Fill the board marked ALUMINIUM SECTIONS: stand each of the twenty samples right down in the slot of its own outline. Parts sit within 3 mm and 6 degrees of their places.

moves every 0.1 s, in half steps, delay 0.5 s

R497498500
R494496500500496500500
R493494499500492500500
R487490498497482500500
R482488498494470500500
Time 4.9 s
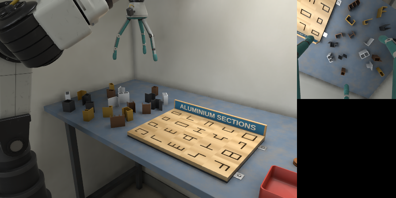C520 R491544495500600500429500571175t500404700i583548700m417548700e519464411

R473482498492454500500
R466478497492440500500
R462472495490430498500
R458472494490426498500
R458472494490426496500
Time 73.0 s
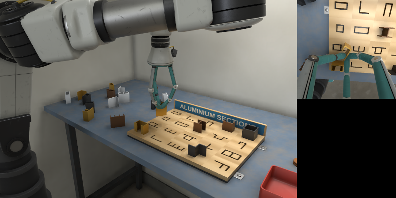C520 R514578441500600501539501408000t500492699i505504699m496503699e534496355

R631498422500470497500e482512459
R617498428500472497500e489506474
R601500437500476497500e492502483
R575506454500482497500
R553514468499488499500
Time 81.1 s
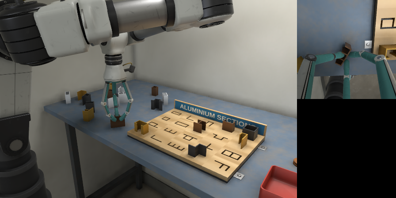C520 R471593453500600500526500403014t500487700i511507700m489507700e534496396

Rt500500499i499500500m505497500
Rt500500499m505497499
Rt500506498i495496498m504496498
Rt500512497i489493496m507494496
Ri489493495
Rm508493495
Ri491492496
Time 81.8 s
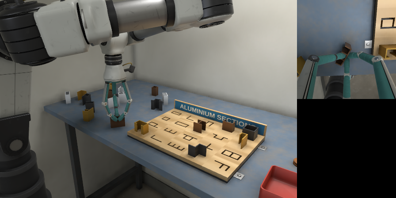C520 R471593453500600500526500403004t500491700i507505700m494505700e534496396

Ri492492496
hold
hold
R497488500
R499474499500502500500
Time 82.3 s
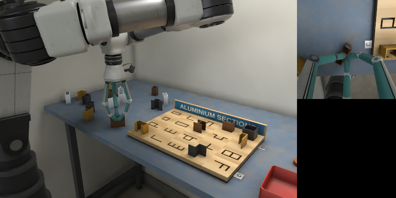C520 R471593453500600500526500403000t500493700i505504699m495504699e534496396

R504452493500506500500
R516434485500510500500i492492496m507492496
R534428466500522500500
R556436448501534499500
R578456426501548499500
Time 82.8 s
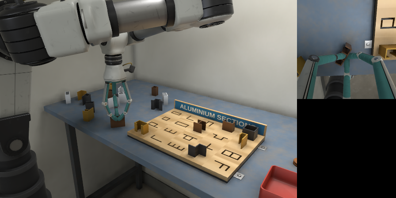C520 R471593453500600500525500403000t500493700i505504699m495504699e534496396

R597474410501558499500e498516315
R611490396500566500500e481532300
R616496392500570500500e465546296
R616498392500572500500i493491496e448554310
R610498395500570497500e439556333
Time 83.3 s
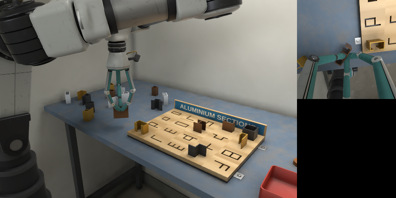C520 R477581448500600500514500401000t500492700i505504699m495504699e535491383

R596502409500560497500
R579510426500550497500
R556524448499536499500t500510496m506492497
R537532466497524497500
R517532483
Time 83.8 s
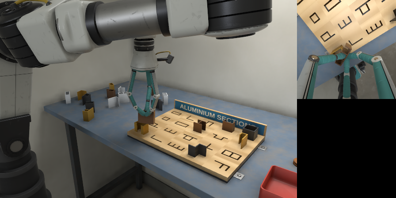C520 R501578426500600502466502406000t500492700i505504699m495503699e530498342

R506524494499504499500
hold
hold
hold
R497498500
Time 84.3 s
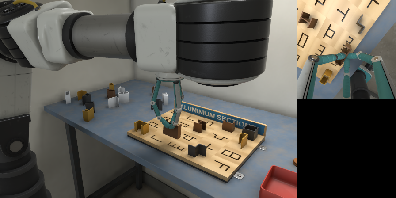C520 R517582410501600502435502424000t500492700i505503699m495503699e520507321

hold
Ri494491497m505492497
R500502497501500496500
R501508493503500494500
R501510493504502493500
R500510494
R499510499
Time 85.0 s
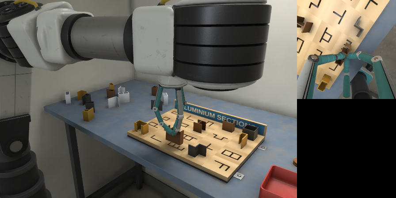C520 R519585410501600501434502425000t500492700i505503699m495503699e520508320

R497508500
R497508500
R497508500
R497508500
R497510500
